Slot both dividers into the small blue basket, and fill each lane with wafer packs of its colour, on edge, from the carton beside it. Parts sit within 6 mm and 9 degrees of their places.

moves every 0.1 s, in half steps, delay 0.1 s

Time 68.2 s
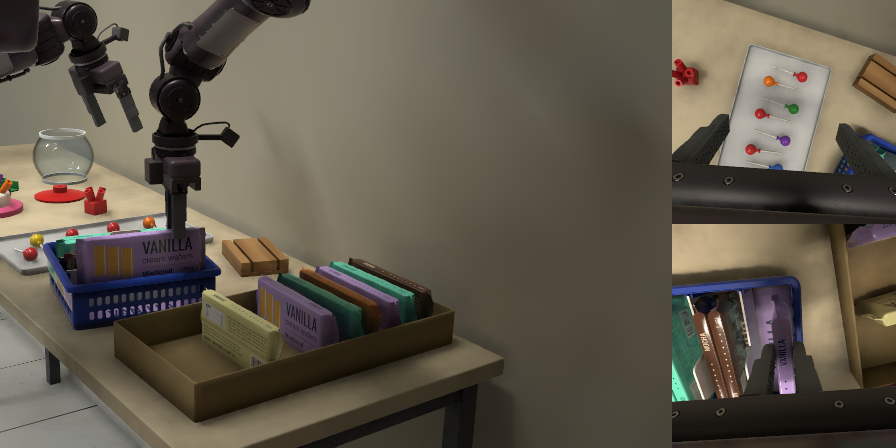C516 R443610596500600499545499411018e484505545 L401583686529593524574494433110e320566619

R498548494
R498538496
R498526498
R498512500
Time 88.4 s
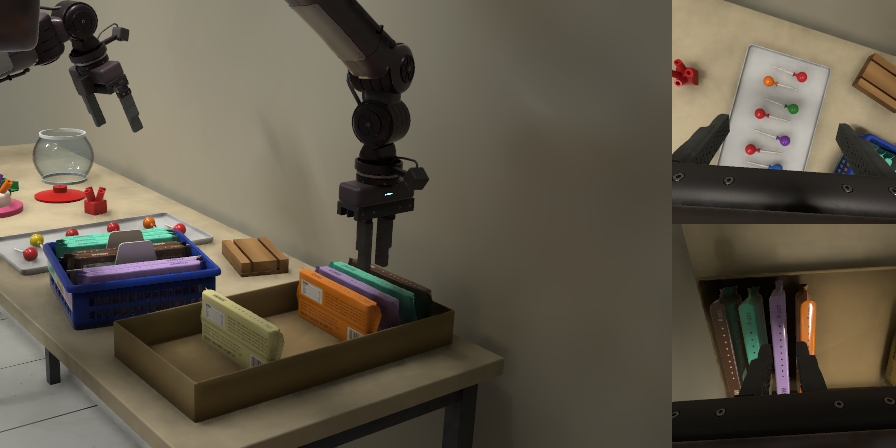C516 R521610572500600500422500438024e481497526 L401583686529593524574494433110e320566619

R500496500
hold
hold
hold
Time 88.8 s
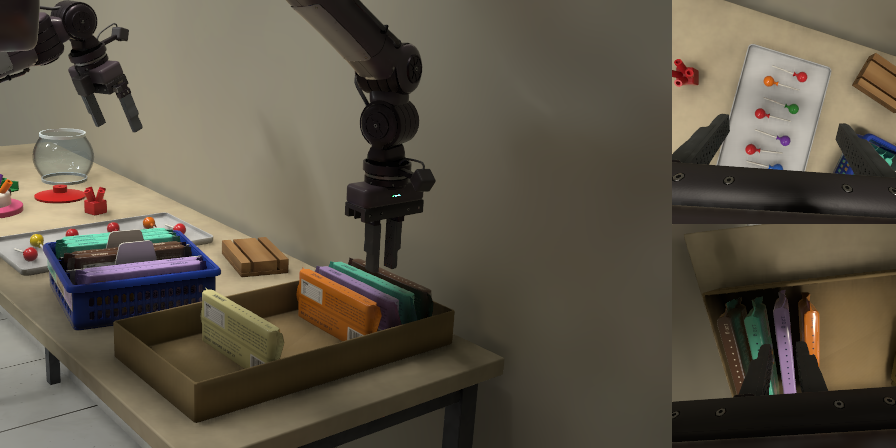C516 R523610571500600500420500440024e481497526 L401583686529593524574494433110e320566619

hold
R496498502
hold
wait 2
R496512500e506502514
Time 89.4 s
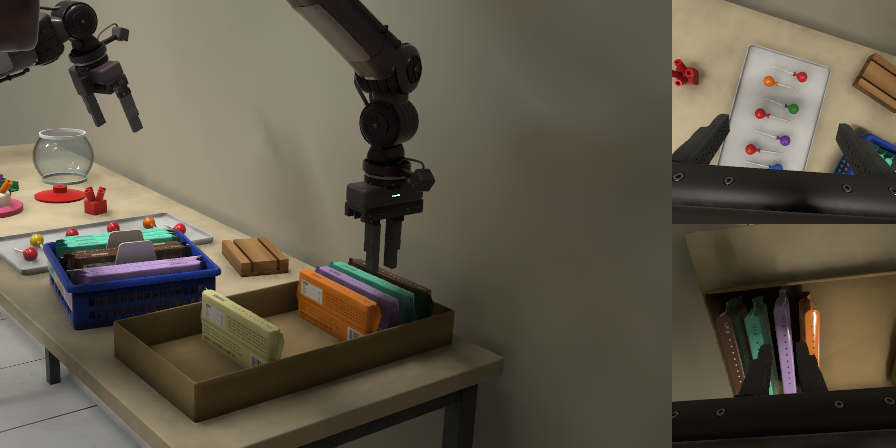C516 R523610571500600500420500440024e481497527 L401583686529593524574494433110e320566619

R496528500e507508522
R498538500e507516526
R498542498
R496536498500498500500
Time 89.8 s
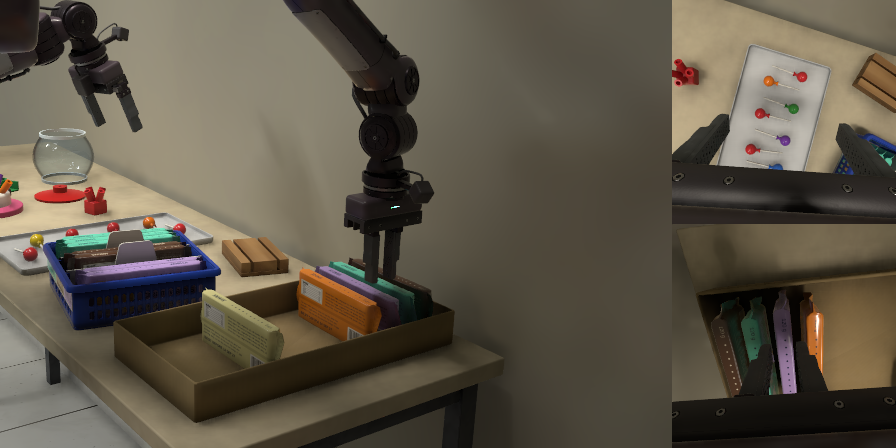C516 R523616571500600500420500440024e482499530 L401583686529593524574494433110e320567619

R496524498500498500491
R496510500
R498500500
hold
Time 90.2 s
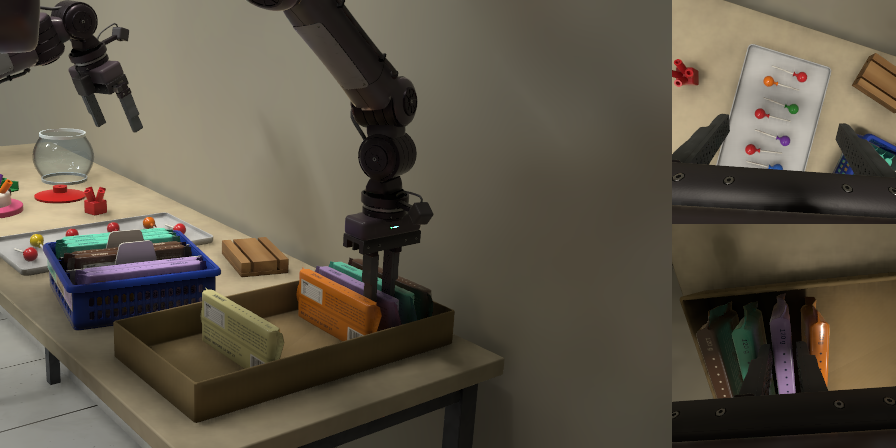C516 R523622571500600500421500439024e483502533 L401583686529593524574494433110e320567619

hold
hold
R498494500
R498476500
R498450500
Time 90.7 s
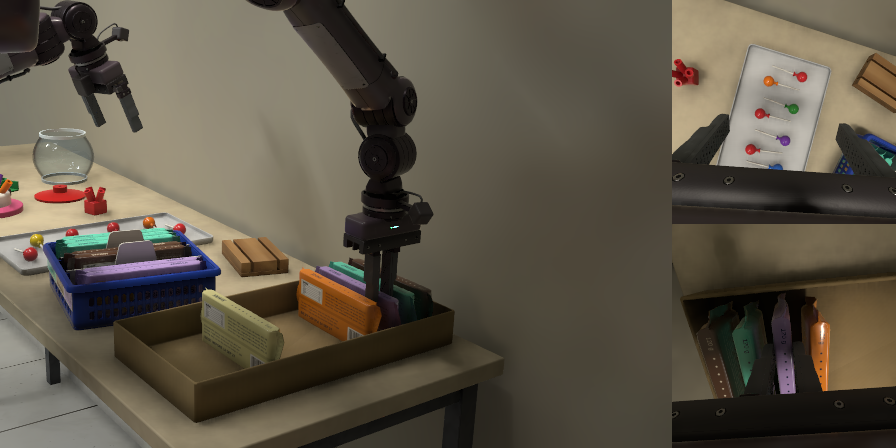C516 R523622571500600500421500439018e483502533 L401583686529593524574494433110e320567619

R498422500
R494402502
R480394507500494500500
R462402513500484500500
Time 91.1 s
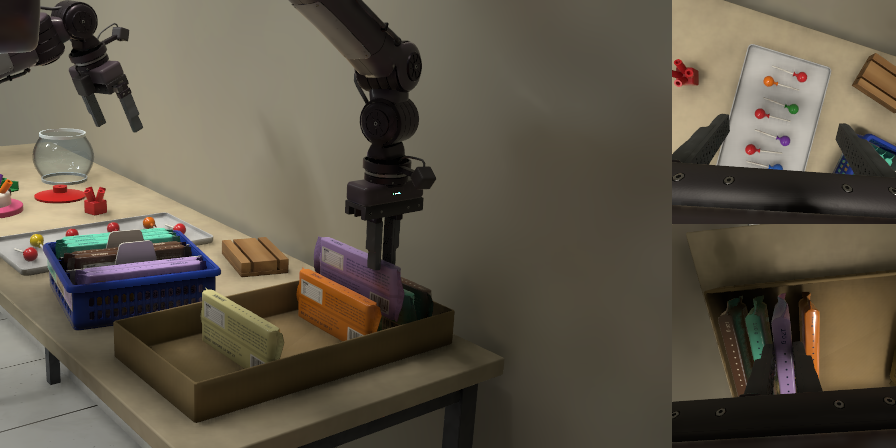C516 R523607571500600500421500439018e481496525 L401583686529593524574494433110e320566619

R429436526498466498500
R401472539498452498500e496490486
R387490547498448498500
R387494547498448498500
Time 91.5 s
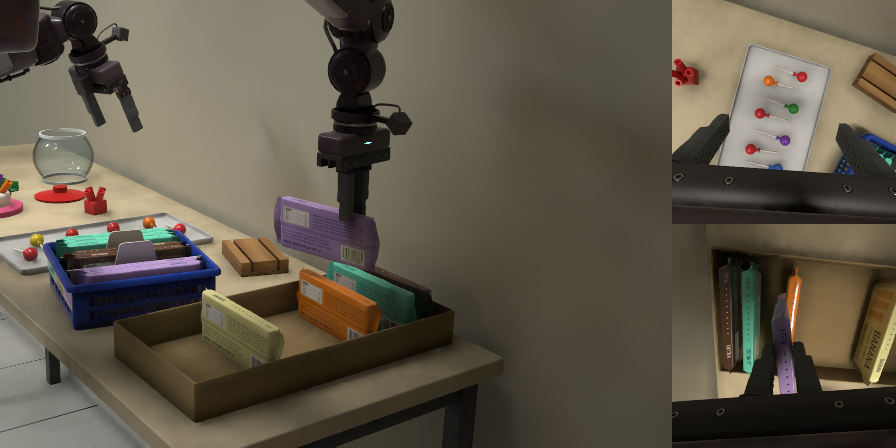C516 R509592577502600499438500422018e478492517 L401583686529593524574494433110e320566619

R387496545498446500500
R387496545500446500500
R385496545500446498500e519496543
R387494545500446498500e522494557
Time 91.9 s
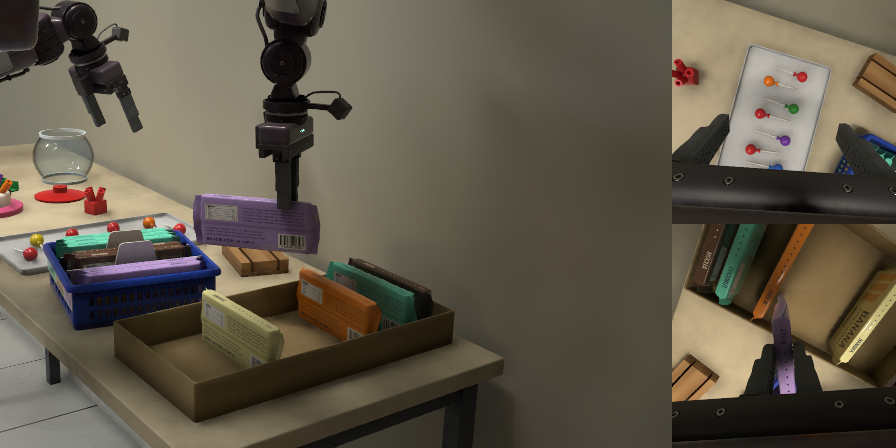C516 R484592587504600499474500403018e479492521 L401583686529593524574494433110e320566619

R387494547500446498500e524496573
R387494545500448500500e524498585
R389494545500448500500e519500599
R397496541502452498500e513504600
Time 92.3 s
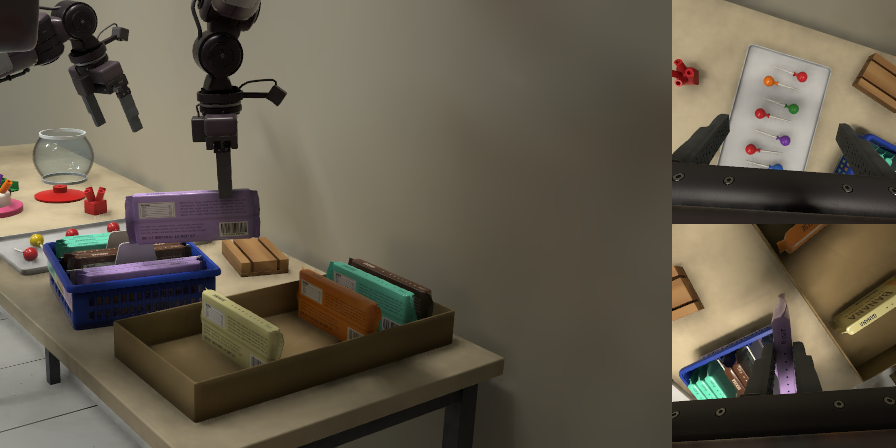C516 R460591597506600501515500401018e484491536 L401583686529593524574494433110e320566619

R419496532502464498500e504502586
R445496520500476500500
R472496509500488502500
hold
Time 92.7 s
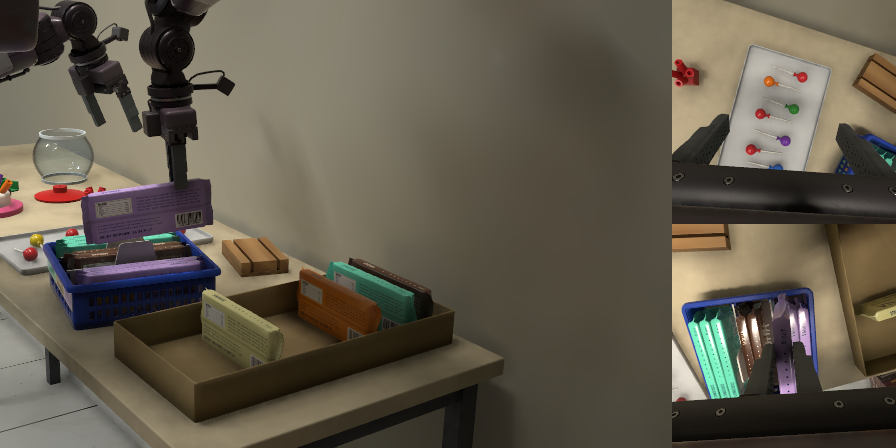C516 R442590605507600503543500410018e485492556 L401583687529593524574494433110e320566619

hold
hold
hold
hold
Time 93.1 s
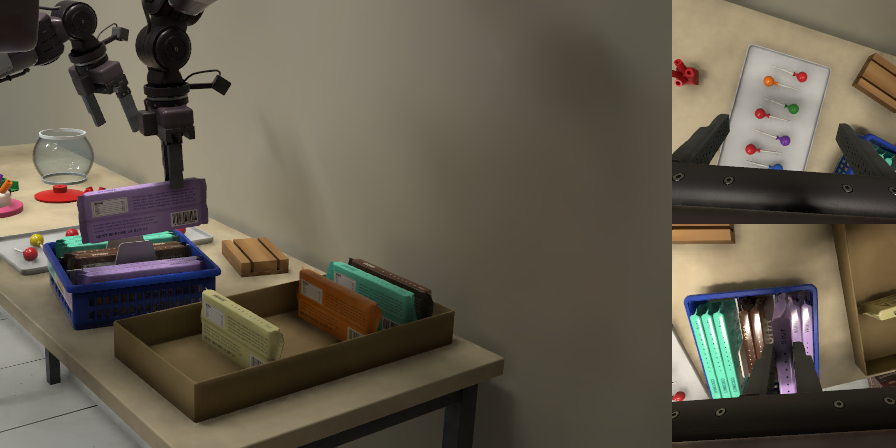C516 R441590605506600503544500410018e485492556 L401583686529593524574494433110e320566619

R486512496
R478526491
R482530493
R490526500
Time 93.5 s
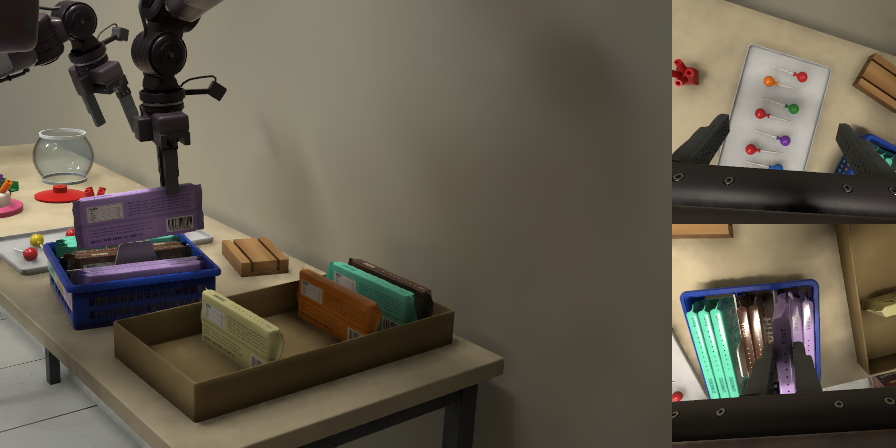C516 R439593604506600503544500410018e485494558 L401583686529593524574494433110e320566619

R496524500
R498524498
R498524498
R498526500
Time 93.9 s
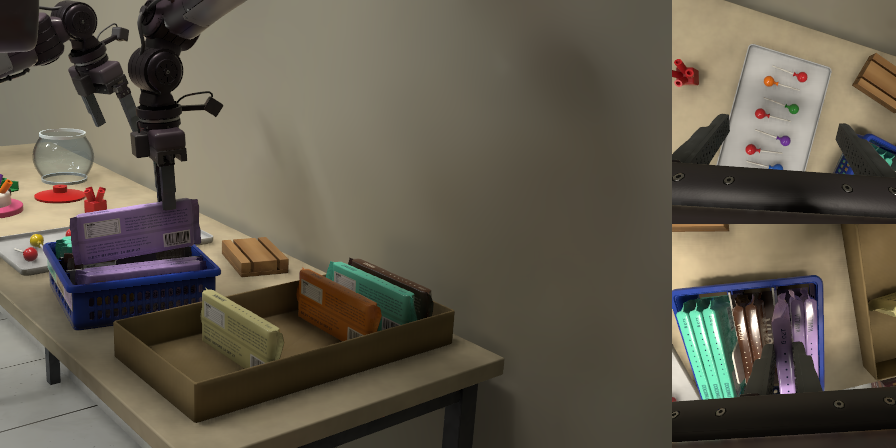C516 R438600604506600503544500410018e485498559 L401583687529593524574494433110e320566619

R498524500
R496522500
R498512498
hold
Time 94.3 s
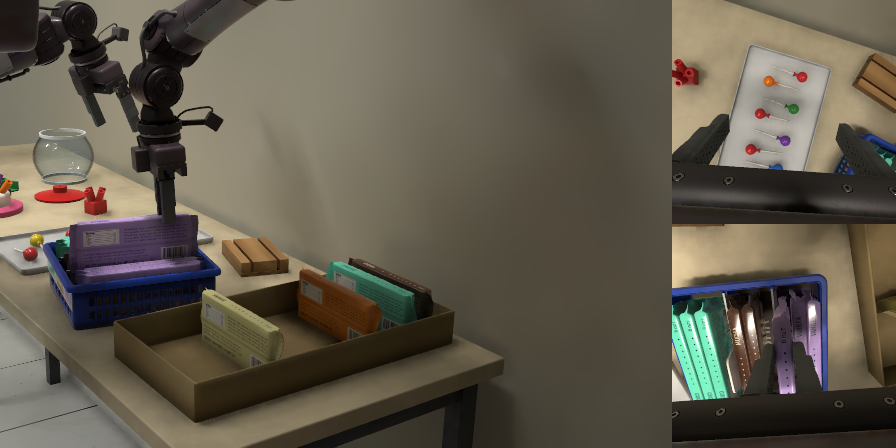C516 R438605604506600503544500410018e484501560 L401583686529593524574494433110e320566619

R498498500
hold
R498502500
R498516498502500496500
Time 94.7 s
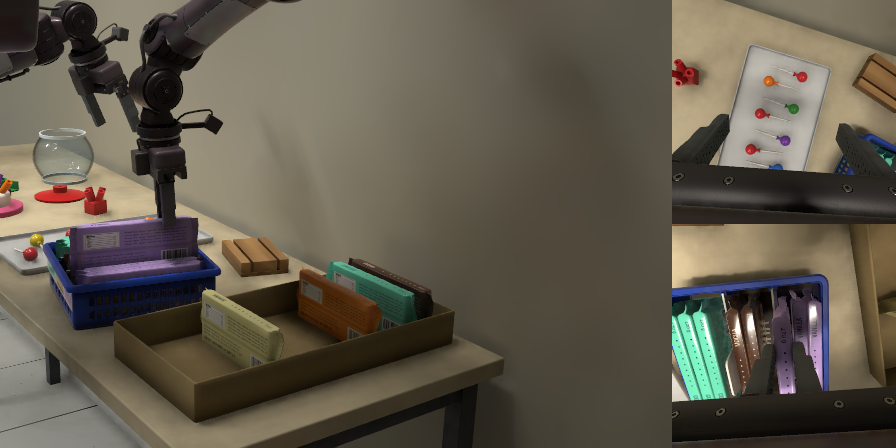C516 R438606604506600503544500410018e484501560 L401583686529593524574494433110e320566619

R496532498502500494500
R496542498504500492500
R496546498504500492500e491524520
R496536498
